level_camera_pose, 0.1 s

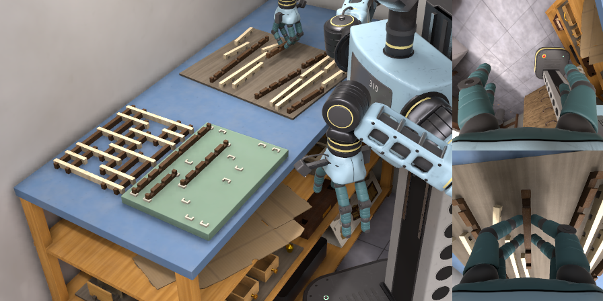R 149 1052 2002, 0 100 0, 72 0 -70, 6, tips 18 -12 130, 19 11 130, -19 11 130, -19 -11 130. L 167 825 914, 0 100 0, -30 0 96, 112, tips 19 65 131, 19 -65 131, -19 -65 131, -19 65 131. Base. Camera 1911, -3 60 80, 100 6 0
R537763750500600500572500430006t500500500i500500500m500500500r500500500 L542706478500600500470500596112t500500500i500500500m500500500r500500500 B500500500

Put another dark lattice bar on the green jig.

R533759739500600500572500431000t500510495i500484492m500482492r500518491 L542706478500600500471500596112
